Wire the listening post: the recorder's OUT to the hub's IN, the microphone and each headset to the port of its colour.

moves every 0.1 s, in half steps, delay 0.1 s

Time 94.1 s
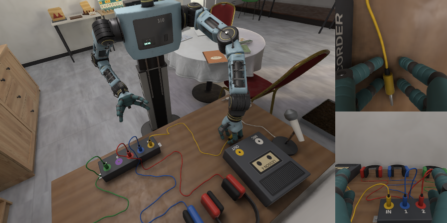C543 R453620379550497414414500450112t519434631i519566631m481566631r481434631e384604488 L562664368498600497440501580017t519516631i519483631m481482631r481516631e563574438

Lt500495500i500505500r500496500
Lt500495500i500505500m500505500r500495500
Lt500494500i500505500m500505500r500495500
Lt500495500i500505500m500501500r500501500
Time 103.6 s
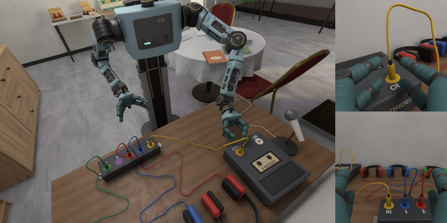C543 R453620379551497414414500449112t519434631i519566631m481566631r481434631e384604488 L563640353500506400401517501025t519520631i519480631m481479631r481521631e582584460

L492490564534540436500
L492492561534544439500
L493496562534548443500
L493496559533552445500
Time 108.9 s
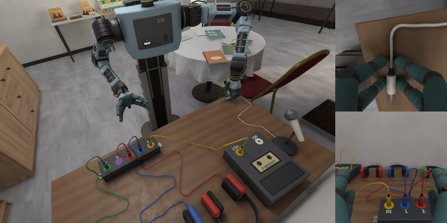C543 R453620379550497414414500449112t519434631i519566631m481566631r481434631e384605488 L586663446503600501536500407008t519511631i519487631m481486631r481515631e598562504

Lt500495500i500505500
Lt500494500i500505500
Lt500494500i500506500
Lt500494499i500507499
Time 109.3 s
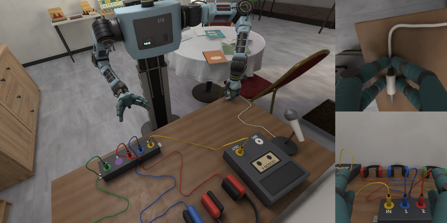C543 R453620379551497414414500449112t519434631i519566631m481566631r481434631e384605488 L586663446503600501536500407000t519506632i519491632m481486631r481514631e598562504

Li500508499
Lt500496498
Lt500485492i500521489m500519492r500482492
L500508500t500474484i500536475m500534480r500466480
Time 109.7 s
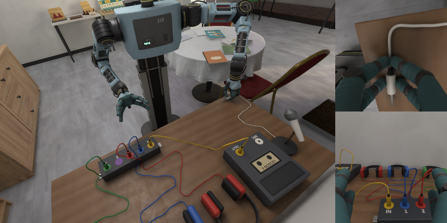C543 R453620379550497414414500450112t519434631i519566631m481566631r481434631e384605488 L586663446504600502536500407000t519505633i519491633m481486631r481515631e598562504

Lt500467476i500544462m500542468r500458468
L501504498
L500494500m500540469
L500478500t500470478
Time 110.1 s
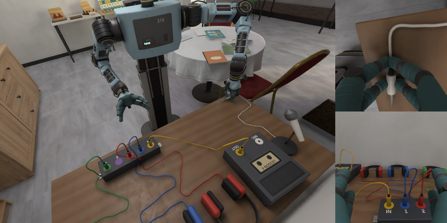C543 R453620379550497414414500449112t519434631i519566631m481566631r481434631e384605488 L586663446504600502536500407000t519502631i519493632m481489631r481512631e598562504

L500454500
L500432500
L497424501
L497428501
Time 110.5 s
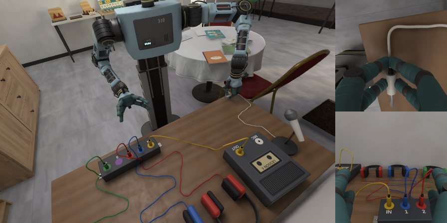C543 R453620379550497414414500450112t519434631i519566631m481566631r481434631e384605488 L587656446503600501536500407000t519502631i519493632m481488631r481512630e597561510

L497450501
hold
L499490502
hold
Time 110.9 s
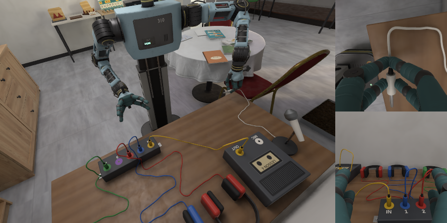C543 R453620379550497414414500449112t519434631i519566631m481566631r481434631e384605488 L587649446503600501536500407000t519502631i519493632m481488631r481512630e596561513

hold
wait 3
L496500500
hold
hold
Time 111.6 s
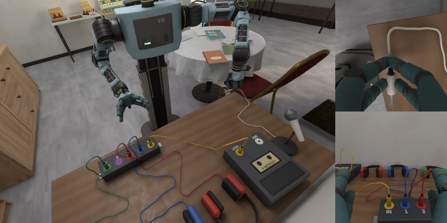C543 R453620379550497414414500449112t519434631i519566631m481566631r481434631e384605488 L586649446503600501536500407000t519502631i519493632m481488631r481512630e596561513

hold
hold
L502500482500508493500
L507500464501516487500
L511500438501526477500
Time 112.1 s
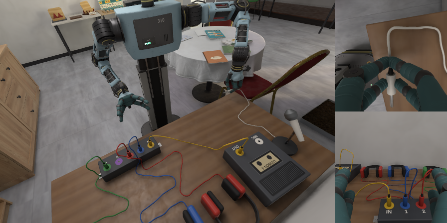C543 R453620379550497414414500449112t519434631i519566631m481566631r481434631e384605488 L587649445505600501534500406000t519502631i519493632m481488631r481512630e596561512

L516498420499534468500
L522496400493544460500
L526490386486550455500
L529486376481554452500
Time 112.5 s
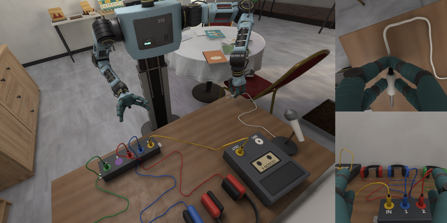C543 R453620379550497414414500450112t519434631i519566631m481566631r481434631e384605488 L590649432522597498515495401000t519502631i519493632m481488631r481512630e598560499

L530482372480554449500
L526478367480554447500
L523474365479552444500
L515468362477548440500
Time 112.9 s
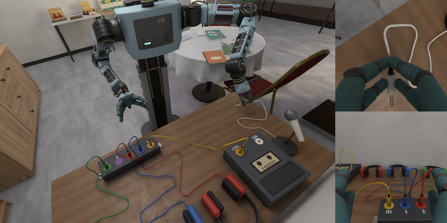C543 R453620379550497414414500450112t519434631i519566631m481566631r481434631e384605488 L596646410545587479482485403000t519502631i519493632m481488631r481512630e598561485

L507462360476542437500
L494452358476536434500
L482442358474532433500
L470436362473526431500
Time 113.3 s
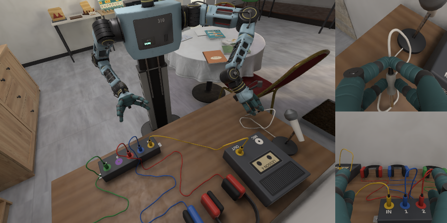C543 R453620379550497414414500450112t519434631i519566631m481566631r481434631e384605488 L598640387564564458456486411000t519502631i519493632m481488631r481512630e593563470

L461434368472520429500
L456442376469514430500
L454452387469510433500
L457472408471508441500
